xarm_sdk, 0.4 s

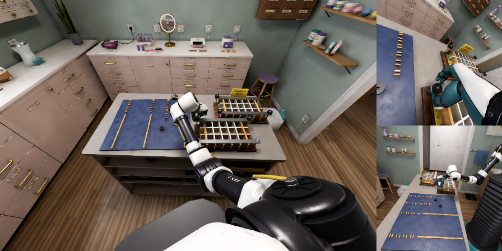R 560 -336 100, 1 -2 -100, 50 -86 3, 35, tips 14 22 124, 23 71 125, 6 72 125, -10 40 62, -22 39 56. Base. Head -26 48. Camera 64 -38 674, 60 -29 -75, -44 -90 0
arm.set_servo_cartesian([559.8, -336.4, 100.1, 178.4, 0.0, 30.1])
arm.set_gripper_position(307)
arm.move_thumb(14.0, 21.8, 124.4)
arm.move_index(23.4, 71.3, 125.4)
arm.move_middle(6.2, 71.7, 125.0)
arm.move_ring(-9.9, 40.2, 62.2)
arm.move_little(-21.6, 39.2, 56.1)
base.move(0.0, 0.0, 0.0)
head.move(-25.9, 48.0)

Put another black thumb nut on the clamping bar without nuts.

arm.set_servo_cartesian([559.8, -336.2, 105.3, 178.4, 0.0, 30.1])
arm.set_gripper_position(312)
arm.move_thumb(15.1, 21.7, 124.7)
arm.move_index(23.4, 72.1, 125.4)
arm.move_middle(6.5, 71.8, 125.0)
arm.move_ring(-9.9, 40.1, 65.3)
arm.move_little(-21.6, 39.2, 59.1)
